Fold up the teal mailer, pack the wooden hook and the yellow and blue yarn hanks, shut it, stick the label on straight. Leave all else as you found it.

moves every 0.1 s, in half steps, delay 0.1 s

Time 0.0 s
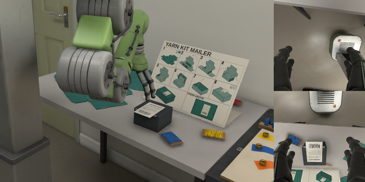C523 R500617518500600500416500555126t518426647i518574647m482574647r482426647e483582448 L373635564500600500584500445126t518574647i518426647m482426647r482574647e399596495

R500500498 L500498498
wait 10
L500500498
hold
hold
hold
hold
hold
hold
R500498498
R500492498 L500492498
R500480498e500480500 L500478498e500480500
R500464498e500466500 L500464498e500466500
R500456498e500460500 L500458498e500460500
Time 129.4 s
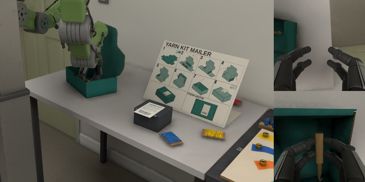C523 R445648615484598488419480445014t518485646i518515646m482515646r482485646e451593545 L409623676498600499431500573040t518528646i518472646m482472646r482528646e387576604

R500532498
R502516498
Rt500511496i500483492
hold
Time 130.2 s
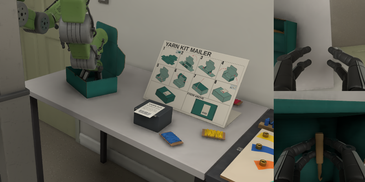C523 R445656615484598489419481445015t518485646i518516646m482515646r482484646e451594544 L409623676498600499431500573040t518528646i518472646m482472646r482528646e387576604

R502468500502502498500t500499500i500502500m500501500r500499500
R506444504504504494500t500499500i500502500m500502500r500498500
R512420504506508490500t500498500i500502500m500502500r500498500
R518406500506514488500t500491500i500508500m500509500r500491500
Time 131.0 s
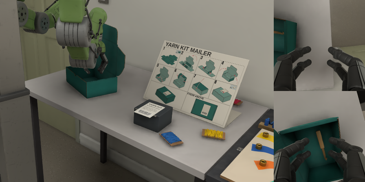C523 R451632612494600497408494462046t518469646i518531647m482530647r482470646e451591540 L409623676499600499431500573040t518528646i518472646m482472646r482528646e387576604

R569498402500570492500t500482500i500519500m500519500r500481500
R586502414500568494500t500484500i500517500m500517500r500483500
R600504425498564496500
R610502441498558496500
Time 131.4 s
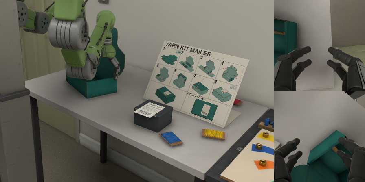C523 R466631593498600501401498510092t518446646i518554647m482553647r482447647e452595522 L409623676499600499431500573040t518528646i518472646m482472646r482528646e387576604

R617500453498550496500
R621502457498546498500
R621502455498546498500
R619502449498546498500
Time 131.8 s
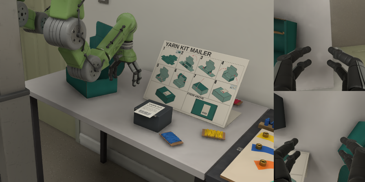C523 R493631582499600500413499550102t518441646i518559647m482558647r482441647e455596519 L409623676499600499431500573040t518528646i518472646m482472646r482528646e387576604

R617500445500546498500
R612498437500546498500
R608498431498546498500
R604500425498546498500
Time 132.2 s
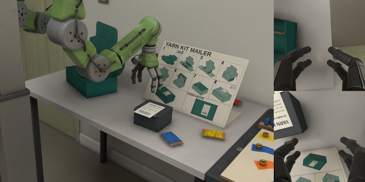C523 R514631572500600501431499573102t518441646i518559647m482558647r482441647e463596521 L409623676499600499431500573040t518528646i518472646m482472646r482528646e387576604

R602500421498546498500
R600500417500546498500
R598500415500546498500
R598500415498546500500
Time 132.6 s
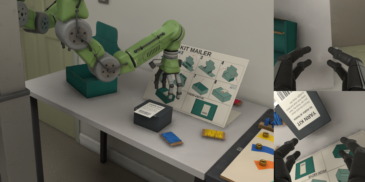C523 R538631554500600501463499593102t518441646i518559647m482558647r482441647e472595521 L409623676499600499431500573040t518528646i518472646m482472646r482528646e387576604

R598498417498546500500
R598498417498544498500
R598498415500544498500
R598498417500546498500
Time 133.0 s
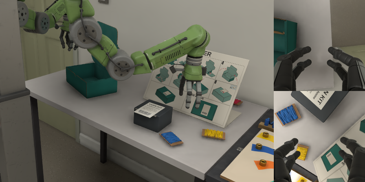C523 R559631537499600500494500600102t518441646i518559647m482558647r482441647e486592519 L409623676499600499431500573040t518528646i518472646m482472646r482528646e387576604

R594502419500544498500
R582522430498538498500
R563546444498530498500
R535568467500518498500
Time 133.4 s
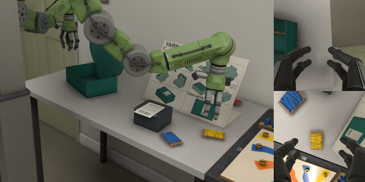C523 R577634522499600500523500597102t518441646i518559647m482558647r482441647e501585514 L409623676498600499431500573040t518528646i518472646m482472646r482528646e387576604

R512578488
R500566498500502496500
R498546500
R498522500
